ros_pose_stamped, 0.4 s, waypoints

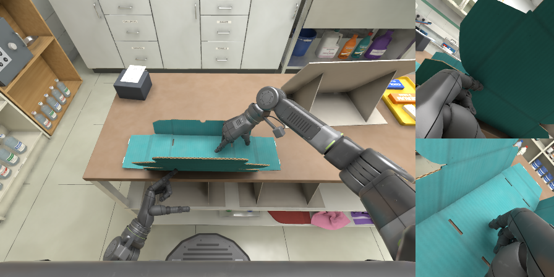R 444 -91 853, 1 0 -100, -28 96 0, 72, tips 15 -11 123, 14 108 123, 6 44 74, -10 40 66, -21 39 60. L 269 83 889, 39 -92 -6, -86 -34 -38, 71, tips 15 12 123, 17 -104 124, 6 -44 74, -10 -40 66, -21 -39 60. Base. Head 0 55. Camera 61 0 1454, 57 0 -82, 0 -100 0
right_pose: {position: {x: 0.4436, y: -0.0907, z: 0.8530}, orientation: {x: -0.141, y: 0.990, z: 0.002, w: 0.003}}
right_gripper: {position: 0.0720}
right_thumb: {thumb_x: 0.0150, thumb_y: -0.0114, thumb_z: 0.1232}
right_index: {index_x: 0.0137, index_y: 0.1075, index_z: 0.1227}
right_middle: {middle_x: 0.0061, middle_y: 0.0438, middle_z: 0.0741}
right_ring: {ring_x: -0.0098, ring_y: 0.0401, ring_z: 0.0664}
right_little: {little_x: -0.0211, little_y: 0.0387, little_z: 0.0596}
left_pose: {position: {x: 0.2686, y: 0.0835, z: 0.8888}, orientation: {x: 0.517, y: -0.511, z: 0.635, w: 0.262}}
left_gripper: {position: 0.0707}
left_thumb: {thumb_x: 0.0150, thumb_y: 0.0119, thumb_z: 0.1231}
left_index: {index_x: 0.0169, index_y: -0.1041, index_z: 0.1244}
left_middle: {middle_x: 0.0062, middle_y: -0.0435, middle_z: 0.0741}
left_ring: {ring_x: -0.0098, ring_y: -0.0399, ring_z: 0.0660}
left_little: {little_x: -0.0213, little_y: -0.0392, little_z: 0.0596}
base: {forward: 0.0000, left: 0.0000, turn_left: 0.000}
head: {pan: 0.000, tilt: 0.960}

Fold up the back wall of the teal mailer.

right_pose: {position: {x: 0.4402, y: -0.0917, z: 0.8443}, orientation: {x: -0.144, y: 0.990, z: -0.001, w: -0.002}}
right_gripper: {position: 0.0581}
right_thumb: {thumb_x: 0.0151, thumb_y: -0.0084, thumb_z: 0.1242}
right_index: {index_x: 0.0173, index_y: 0.1104, index_z: 0.1217}
right_middle: {middle_x: 0.0061, middle_y: 0.0438, middle_z: 0.0740}
right_ring: {ring_x: -0.0097, ring_y: 0.0406, ring_z: 0.0657}
right_little: {little_x: -0.0208, little_y: 0.0387, little_z: 0.0596}
left_pose: {position: {x: 0.3046, y: 0.0812, z: 0.8936}, orientation: {x: 0.595, y: -0.551, z: 0.542, w: 0.221}}
left_gripper: {position: 0.0722}
left_thumb: {thumb_x: 0.0151, thumb_y: 0.0116, thumb_z: 0.1231}
left_index: {index_x: 0.0170, index_y: -0.1108, index_z: 0.1215}
left_middle: {middle_x: 0.0062, middle_y: -0.0435, middle_z: 0.0740}
left_ring: {ring_x: -0.0099, ring_y: -0.0399, ring_z: 0.0661}
left_little: {little_x: -0.0211, little_y: -0.0392, little_z: 0.0597}
base: {forward: -0.0001, left: -0.0001, turn_left: 0.000}
